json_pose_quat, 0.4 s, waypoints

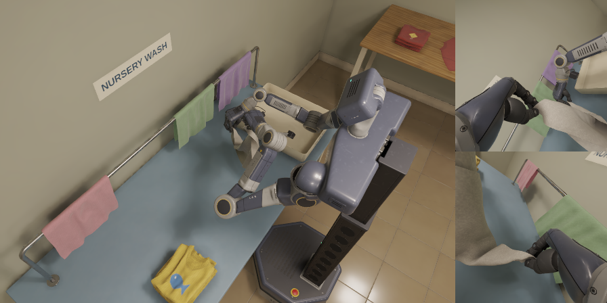R 597 -90 953, 12 20 -97, 51 83 23, 0, tips 13 37 126, 23 46 124, 6 48 126, -10 43 56, -22 41 51. L 430 26 1204, 53 -13 -83, -60 63 -49, 0, tips 15 -35 125, 24 -49 125, 8 -49 126, -10 -43 56, -22 -42 51. Base. Camera -19 852 2218, 34 -51 -79, -81 -58 3
{"right": {"position": [0.597, -0.090, 0.953], "rotation": [0.033, 0.269, 0.956, 0.112], "gripper": 0.000, "thumb": [0.013, 0.037, 0.126], "index": [0.023, 0.046, 0.124], "middle": [0.006, 0.048, 0.126], "ring": [-0.010, 0.043, 0.056], "little": [-0.022, 0.041, 0.051]}, "left": {"position": [0.430, 0.026, 1.204], "rotation": [0.227, -0.392, 0.874, -0.177], "gripper": 0.000, "thumb": [0.015, -0.035, 0.125], "index": [0.024, -0.049, 0.125], "middle": [0.008, -0.049, 0.126], "ring": [-0.010, -0.043, 0.056], "little": [-0.022, -0.042, 0.051]}, "base": [0.000, 0.000, 0.000]}

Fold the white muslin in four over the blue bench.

{"right": {"position": [0.607, -0.041, 0.905], "rotation": [0.030, 0.257, 0.960, 0.107], "thumb": [0.017, 0.060, 0.117], "index": [0.020, 0.038, 0.121], "middle": [0.005, 0.038, 0.120], "little": [-0.021, 0.041, 0.051]}, "left": {"position": [0.430, -0.010, 1.194], "rotation": [0.227, -0.391, 0.874, -0.178], "thumb": [0.017, -0.058, 0.117], "index": [0.021, -0.039, 0.121], "middle": [0.005, -0.038, 0.120]}}
